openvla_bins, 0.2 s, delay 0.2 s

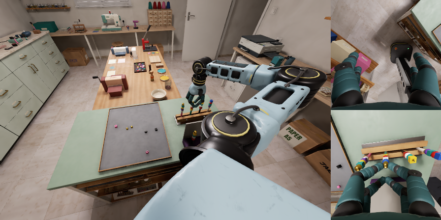R 166 -38 681, 0 72 69, 99 -9 8, 6, tips 18 -11 130, 19 11 131, -19 4 130, -19 -6 130. L -471 280 94, 0 70 72, 58 -58 57, 112, tips 19 66 131, 19 -66 131, -19 -66 131, -19 66 131. Base. Head -54 46. Camera 621, 0 -70 -72

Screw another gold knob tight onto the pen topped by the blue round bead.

123 125 131 128 185 187 0 128 128 128 128 128 128 128 128 128 128 128 128 128 128 128 128 128 128 255 128 128 128 128 128 128 128 128 128 128 128 128 128 128 128 128 128
